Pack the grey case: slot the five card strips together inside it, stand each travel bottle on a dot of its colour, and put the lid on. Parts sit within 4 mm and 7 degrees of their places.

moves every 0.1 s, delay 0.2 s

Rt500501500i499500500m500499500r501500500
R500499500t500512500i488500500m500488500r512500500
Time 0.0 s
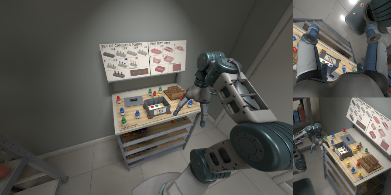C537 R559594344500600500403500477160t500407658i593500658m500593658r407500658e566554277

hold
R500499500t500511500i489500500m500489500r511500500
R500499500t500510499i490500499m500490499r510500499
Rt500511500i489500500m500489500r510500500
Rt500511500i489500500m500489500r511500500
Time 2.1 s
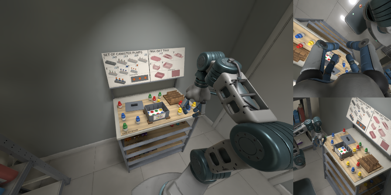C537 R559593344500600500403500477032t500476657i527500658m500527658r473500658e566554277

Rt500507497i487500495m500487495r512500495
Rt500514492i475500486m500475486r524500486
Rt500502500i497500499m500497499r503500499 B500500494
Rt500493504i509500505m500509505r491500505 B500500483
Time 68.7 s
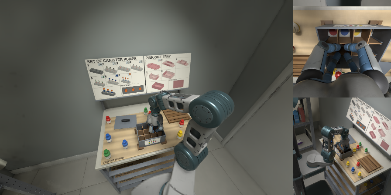C537 R512653356500600500414501551021t500480657i521500657m500521657r480500657e548553305

R500470501t500499500
R501456503r500500501e512500489
R502458515t500501500r501500500
R505474535
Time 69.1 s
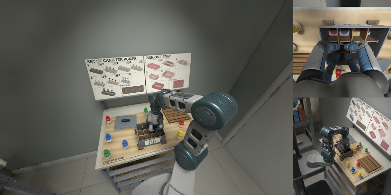C537 R512644357500600500414500551024t500478658i521500657m500521657r478500658e551553301

R505494549
R506509553
R506517547
R505520537
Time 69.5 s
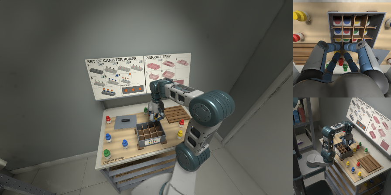C537 R514635371500600499414500551023t500479658i521500657m500521657r479500658e546554312

R503519526
R502513516
R501507509
R500503504
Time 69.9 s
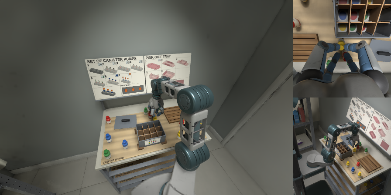C537 R515642385500600499414501551023t500479658i521500657m500521657r479500658e542557323

hold
hold
hold
hold
R500507501t500496500i504500500m500504500r496500500
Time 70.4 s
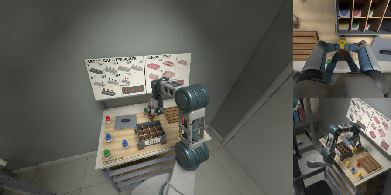C537 R516644387500600500414500551023t500479658i521500657m500521657r479500658e541557323

R500515502
R500520502
R500520501
R500515500
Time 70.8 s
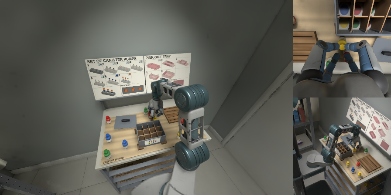C537 R516649388500600500414500551030t500475658i524500657m500524657r476500658e541558325

R500510500
hold
R500501499
hold
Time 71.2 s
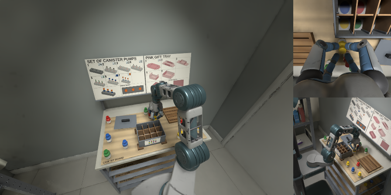C537 R516654388500600500414500551031t500475658i525500657m500525657r475500658e540558327

R500500500
hold
Rt500506500i495500500m500495500r506500500
hold
Rm500495500
Rt500504498i496500498m500495498r505500498
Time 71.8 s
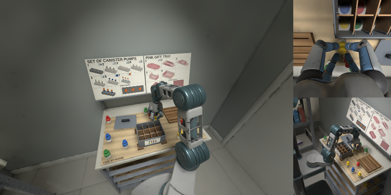C537 R516654388500600500414500551027t500478658i523500657m500523657r477500658e540558327

Rt500507496i490500495m500490495r510500495
hold
R500494500i492500496m500492496
R500485500t500508496i488500494m500488494r512500494
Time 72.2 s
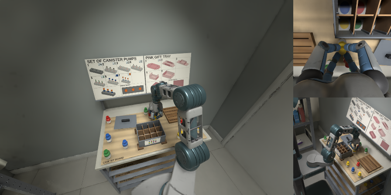C537 R516654388500600500414500551019t500482657i520500656m500520657r482500657e540558327

R500471500t500510496i485500493m500485493r515500493
R500458500t500511495i484500492m500483492r516500492
R496452495t500512494i481500490m500481490r519500490
R490454487r518500490
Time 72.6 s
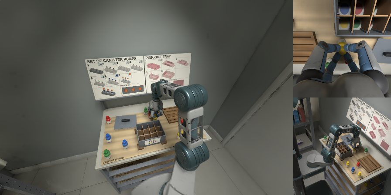C537 R515645388500600500414500551018t500482657i519500656m500519657r482500657e541557323

R482465476500500500500t500511495i483500492m500483491r517500491
R474480466t500510495i484500492r516500491
R470493460
R468501458m500484492r515500492
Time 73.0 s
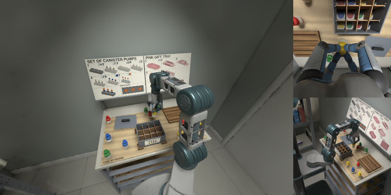C537 R510628381500600501414500551018t500482657i519500656m500519657r482500657e541554314

R468503458t500509496i485500493
R469503460r514500493
R473503464m500485493
R478503470
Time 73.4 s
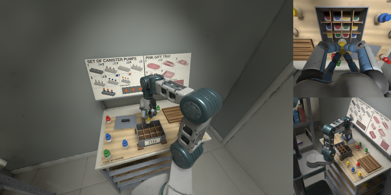C537 R497628363500600501414500551018t500482657i519500656m500519657r482500657e542553306

R484502478
R489501486t500508496i487500493m500486493r513500493
R494500493i487500494m500487493r512500494
hold
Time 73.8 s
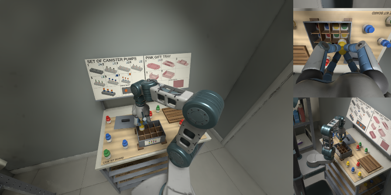C537 R489629351500600501414500551018t500482657i519500656m500519657r482500657e542553304

hold
R500500500
hold
hold
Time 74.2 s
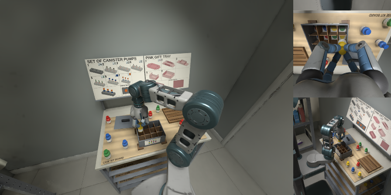C537 R487629350500600500414500551018t500482657i519500657m500519657r482500657e542553304

R500508500500500501500i486500493m500486493r513500493
R501518500500500502500e504500503
R502525500500500502500
R503529501500500503500
R503529501499500507500
